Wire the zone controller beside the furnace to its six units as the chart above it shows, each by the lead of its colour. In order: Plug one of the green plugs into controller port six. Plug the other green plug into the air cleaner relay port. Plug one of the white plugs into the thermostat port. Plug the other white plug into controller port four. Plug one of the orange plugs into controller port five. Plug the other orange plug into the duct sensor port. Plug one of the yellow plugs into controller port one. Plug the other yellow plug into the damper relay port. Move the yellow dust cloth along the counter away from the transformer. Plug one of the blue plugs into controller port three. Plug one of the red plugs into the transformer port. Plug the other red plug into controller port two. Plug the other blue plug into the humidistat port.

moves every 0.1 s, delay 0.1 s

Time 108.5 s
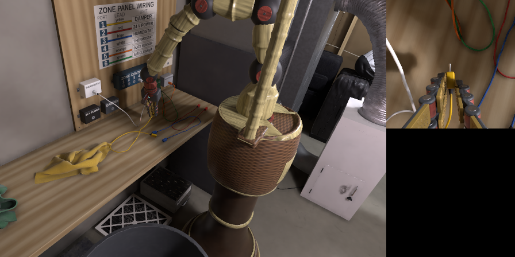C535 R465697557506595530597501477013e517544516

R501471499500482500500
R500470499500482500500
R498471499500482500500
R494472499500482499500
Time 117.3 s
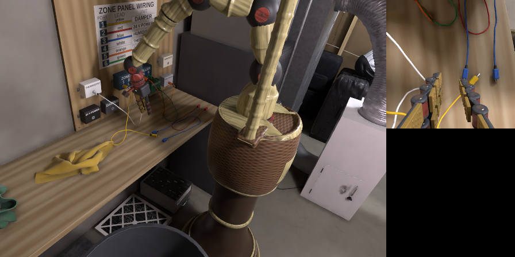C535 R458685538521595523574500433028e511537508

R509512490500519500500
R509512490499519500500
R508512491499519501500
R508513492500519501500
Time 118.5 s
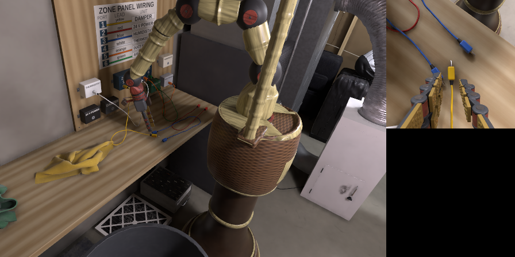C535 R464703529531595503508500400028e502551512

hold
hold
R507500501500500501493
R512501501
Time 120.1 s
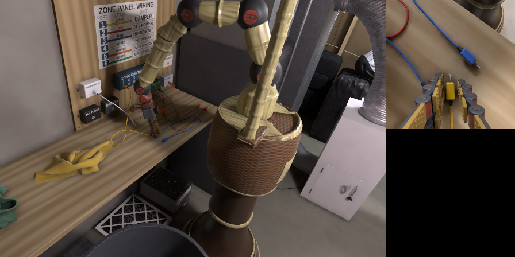C535 R471714529526597502508500400021e504554514

R491499500
R495500500
hold
hold
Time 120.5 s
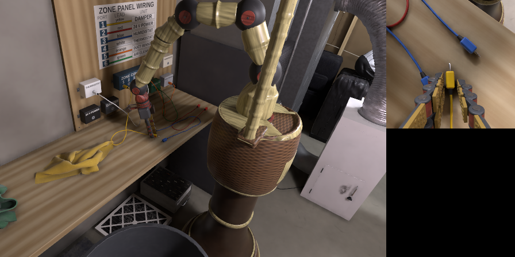C535 R467714529526597502508500400021e502556513

R501498500500500500479
hold
hold
hold
R502499501
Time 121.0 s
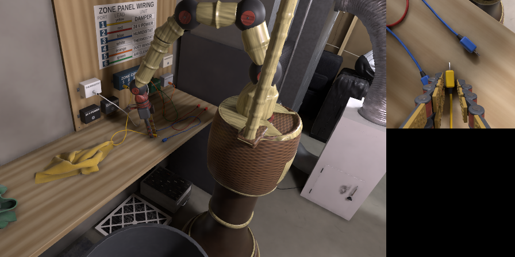C535 R467714529526597502508500400019e502556513

hold
hold
hold
hold
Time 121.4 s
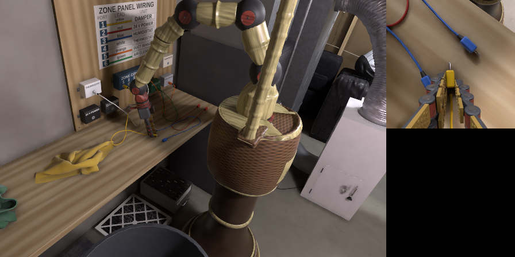C535 R467714529526597502508500400013e502556513

hold
R501488499499497502500
R500478499499494503500
R499474499499489505500
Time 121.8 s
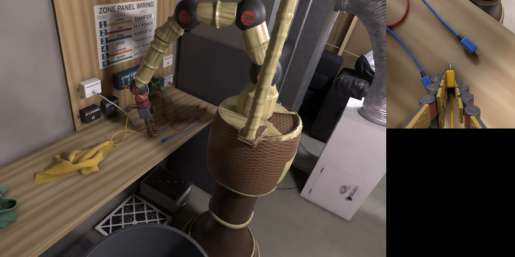C535 R467713529525597502510500400013e502555513

R500479499499485505500
R499483500498483506500
R498484500498483506500
R497485500498483504500
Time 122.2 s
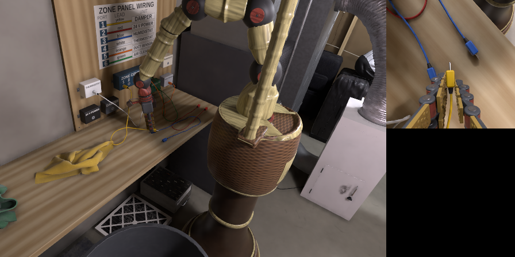C535 R466704529516599505529500404013e508546511

R496484500499482502500
R496485501500482500500
R496485501500481500500
R496486501500481499500
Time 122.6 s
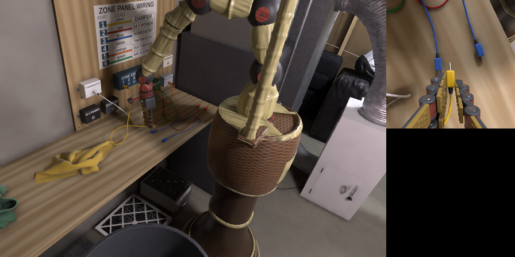C535 R464698529511599507553500415013e512540510

R494486501500482500500
R494486501501482500500
R494486501501481500500
R494486501501481500500
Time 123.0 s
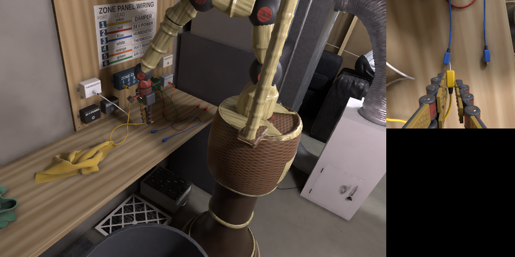C535 R461693529509599510574500433013e513537509

R493487502500481500500
R493487502500482500500
R492487502500482500500
R492487501501482500500
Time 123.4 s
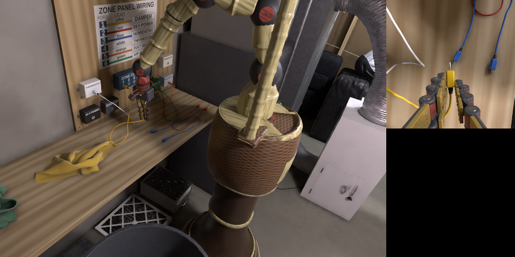C535 R458688530506599512590500456013e514534508

R493487501501481500500
R494487501501481500500
R493487502500481500500
R492487502500482500500
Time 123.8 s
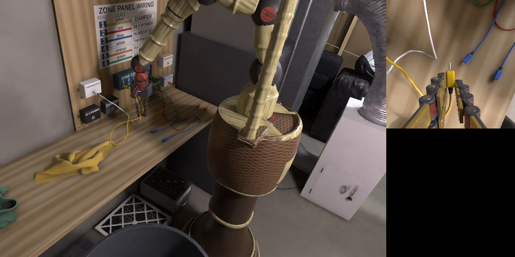C535 R454684531502599515598500482013e516531507

R492487503500482500500
R492488503501481500500
R491489503501481501500
R490489504501482501500
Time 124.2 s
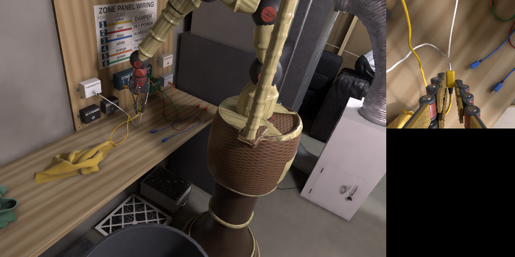C535 R450679532499599515600500509013e517528507

R490490505500482500500
R490492506500481500500
R489493507501481500500
R489494507501482501500
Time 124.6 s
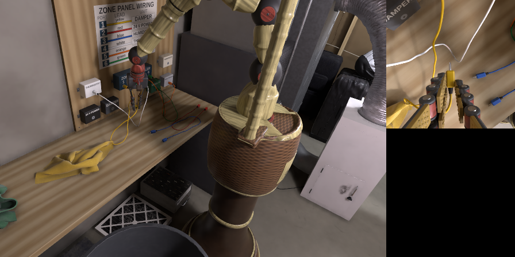C535 R445676534494599514593500536013e517527508

R489495507501482501500
R488496508500481501500
R488496508500481501500
R489497509500482501500
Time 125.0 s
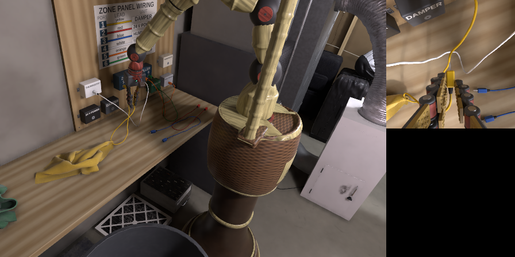C535 R440674537490599513580500560013e516527510

R489498509501482501500
R489498509502482501500
R488498509503484503500
R483498513505491508500
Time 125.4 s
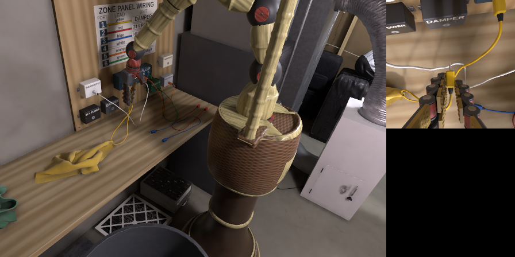C535 R435674540486598511564500577013e514528513

R477500517506498511500
R473511519505501508500
R473525519502502504500
R481539514
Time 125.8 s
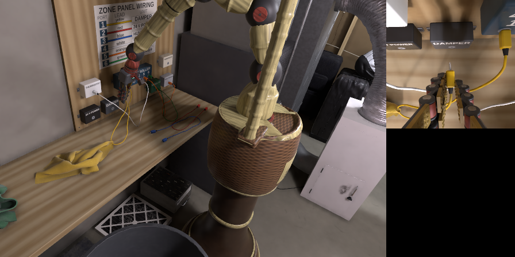C535 R426676548475595516555500584013e511532515

R492546508
R501540503
R504527501
R504512500
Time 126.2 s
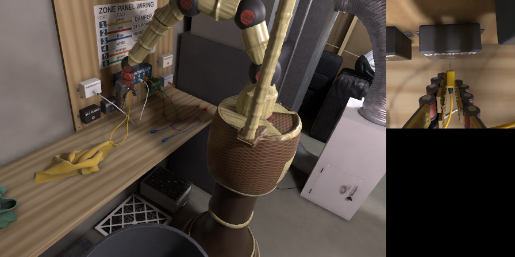C535 R420694552475595517556500583013e503546519

R503504500
hold
R501499500
hold
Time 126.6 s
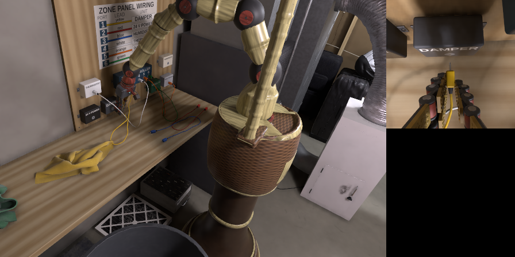C535 R421697552474595517556500583013e502549519

hold
R500498501
R498498502
R496498504
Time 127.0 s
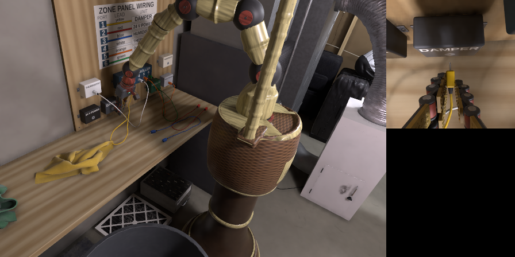C535 R420698552474595517556500583013e501549519

R496499504
R496499504
R496498503
R496497503
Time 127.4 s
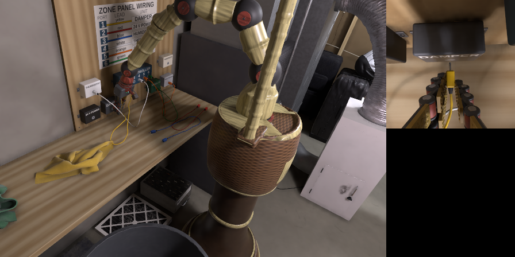C535 R418698554474595517556500583013e500550520

R498498503
R498497502
hold
hold
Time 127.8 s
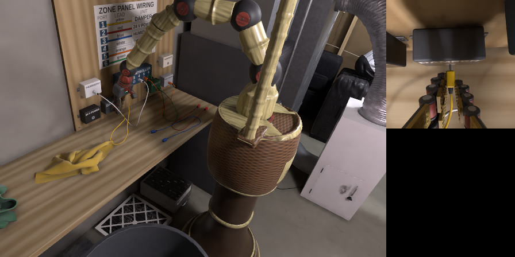C535 R417698554475595517556500583013e499551520

R497497503
R494497504
R493497505
R493497505
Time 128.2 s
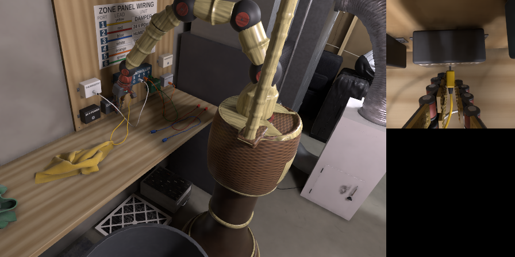C535 R416698555475595517556500583013e499551521

R492497506
R491498506
hold
R494497504
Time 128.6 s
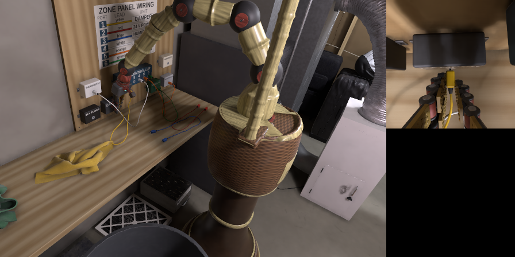C535 R415698556475595517556500583013e498552521

hold
R495497504501500502500
hold
hold
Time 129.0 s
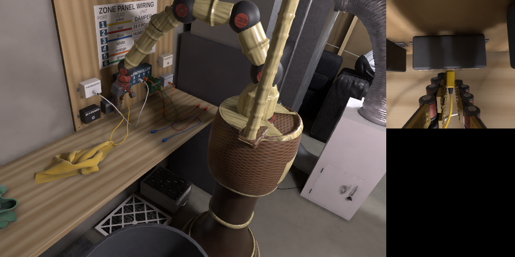C535 R415698556475595517556500583013e498553522

R498497502
R500497500
R502497500
R503497499
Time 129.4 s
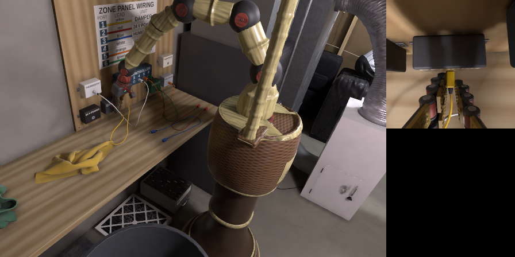C535 R415698556474595517556500583013e498552521

hold
hold
R503497499500500500515
hold
hold
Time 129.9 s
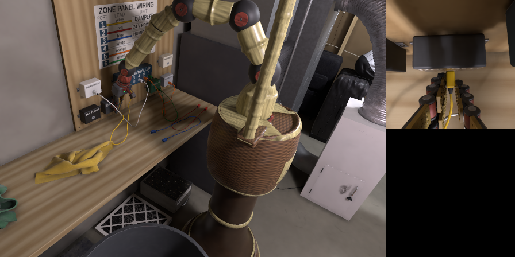C535 R415698556474595517556500583013e499551521

hold
hold
R501497500
hold
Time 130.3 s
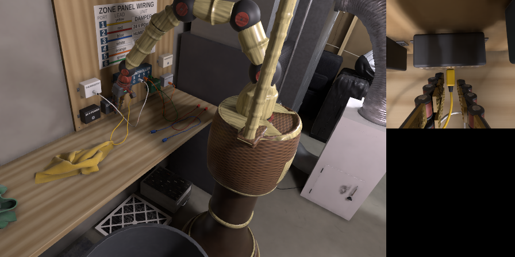C535 R415698556474595517556500583021e499551521

hold
R501499501
hold
hold
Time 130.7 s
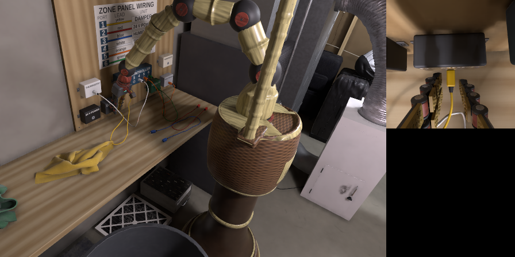C535 R415698556474595517556500583028e499551521

hold
R503485499
R505471498
R507456497
R512451494
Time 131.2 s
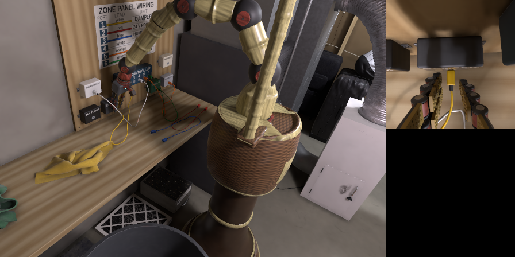C535 R415694555474595517556500583028e501547520

R518452487500499500500
R527462480499497499500
R532477475499492499500
R533488475500486499500
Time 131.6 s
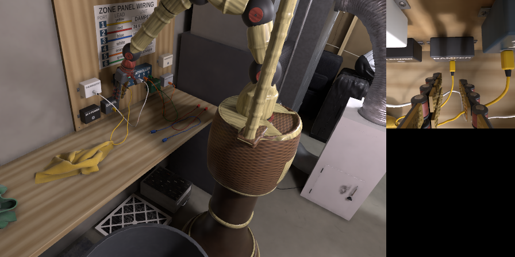C535 R421676551473595517555500584028e511532515

R532496475500482498500
R529497476500481498500
R525498474499481499500
R521500471499481499537
